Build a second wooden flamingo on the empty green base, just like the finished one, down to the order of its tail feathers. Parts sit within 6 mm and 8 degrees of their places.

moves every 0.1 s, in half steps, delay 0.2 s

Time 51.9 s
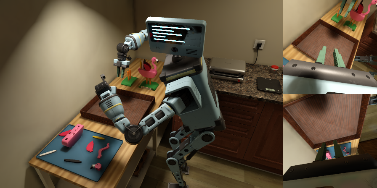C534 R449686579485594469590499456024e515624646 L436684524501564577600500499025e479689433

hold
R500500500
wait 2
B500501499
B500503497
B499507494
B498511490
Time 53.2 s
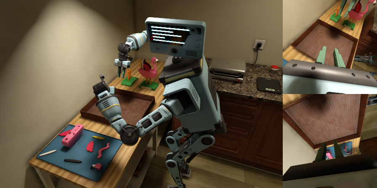C534 R451686579484594470587499451024e519624642 L435684524504564576600500494025e474689431

B497529472
B496531470
B496533467
B496535465
B496537464
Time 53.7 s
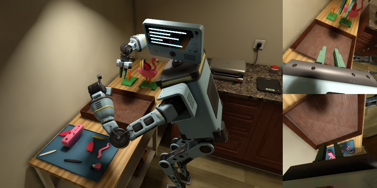C534 R454686575480594472581499442024e530624630 L433684523513564575598500482025e459689426

B495538464
B495539463
B495540462
B496540461
B496539462
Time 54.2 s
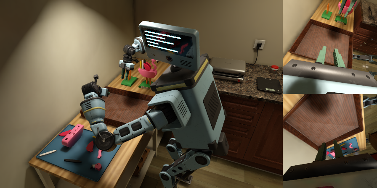C534 R458686571477594474573499432024e539624617 L430684522523564573595500470025e446689422

B496538463
B496538463
B496537464
B496535466
B496533468
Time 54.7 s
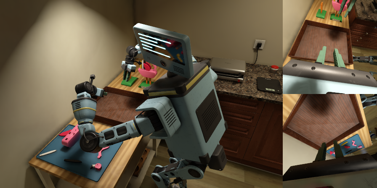C534 R461686566473594478562499421024e549624597 L425684522534564569590500456025e424689421

B496531470
B496529472
B496526474
B497523477
B498520480
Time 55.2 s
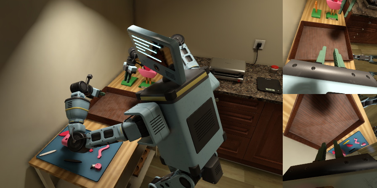C534 R463686561471594481553499415024e554624583 L423684522541564565584500446025e410689422

B498517484
B498514487
B498510490
B499506494
B500503497
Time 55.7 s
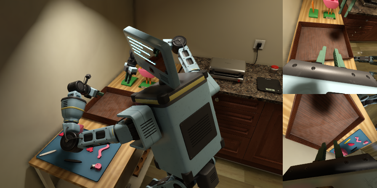C534 R463686559470594483548499412024e555624576 L421684522545564562581500441025e404689422

hold
hold
hold
L482516489493498503540
L459534477485496507540
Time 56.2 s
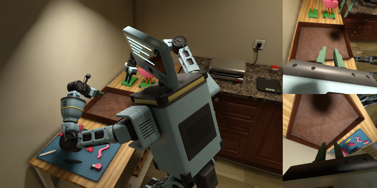C534 R464686559470594483547499412024e555624575 L421684522545564562581500441025e402689423

L437546463477496513535
L422554454470494516500
L413556449464492518500
L413554447462490522500
L413556447461488524500
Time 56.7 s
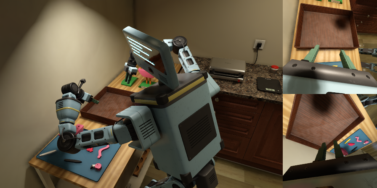C534 R464686559470594483547499412024e555624575 L407695513536579550583497444068e402686419

L415558448461488524500
L419562451461488524500
L425566455460488527500
L442576465463488525500
L460582474469490523500
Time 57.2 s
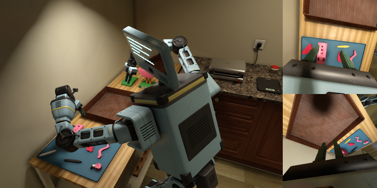C534 R464686559470594483547499412024e555624575 L384711498514597519589496455068e401682419

L478576486481492515500
L494558496e504512498
L500532500499500503500
hold
hold
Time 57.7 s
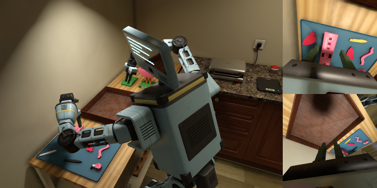C534 R464686559470594483547499412024e555624575 L377729493500600500592500461068e401685421

hold
L500500500
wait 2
L500514509500498500500
L498528514
L499538512
L498538505
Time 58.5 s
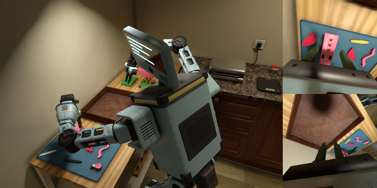C534 R464686559470594483547499412024e555624575 L377732494500600500592500462068e402687423

L501538502
L501536502502500499500
L500534500
L500530500
L500518500
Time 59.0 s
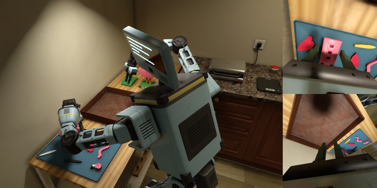C534 R464686559470594483547499412024e555624575 L377741495500600500592500462068e403690423

L500506500
hold
hold
L500500500500500500460
L500500500500500500460
L500500500500500500460
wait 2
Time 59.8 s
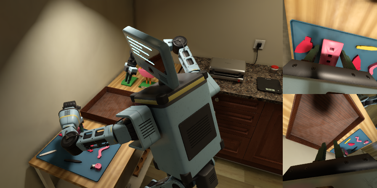C534 R464686559470594483547499412024e555624575 L377745495500600500592500462068e403692423

L500500500500500500460
L500500500500500500490
L500500500500500500490
L500500500500500500490
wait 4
R489498496499496503540 L500474500
R478494490497492503540 L500450500500506500500
R469490485494488507540 L501440502498528501500
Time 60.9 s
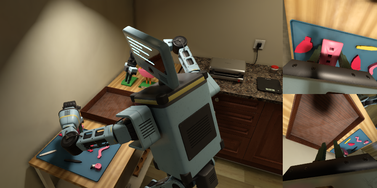C534 R463686559470594483547499412024e555624575 L377744495500600500592500462050e403692423

R463486482493486510532 L508446503498552501500
R458486480492482510500 L516450510499568503500e492474506
R455488479492480512500 L522454514499576503500e493474510
R460496481492480512500 L528460518498580501500e496480515
R470504483494484511500 L530460524500582500500e497482519
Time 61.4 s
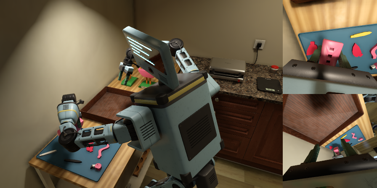C534 R454683555466590473559498419070e550628575 L379730497500600500570500428050e402686424

R481518487497490508500 L535466524498582501500e499486522
R486518489 L536466526499580503500e499486522
R495512494 L538472527499580503500e500486524
L539474528499580503500e501488526
L540472530501580502500e502486528
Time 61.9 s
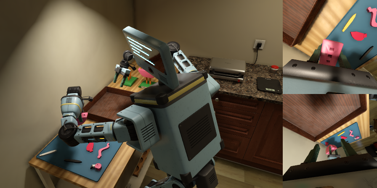C534 R447686551463587467567500426070e544633575 L387721503501600500501500400050e401682429

L543474531501580502500e502488530
L543474531501580502500e503484531
L544476530499580503500e502472530
L545476532501578502500e502468530
L546476534501578502500e506478532
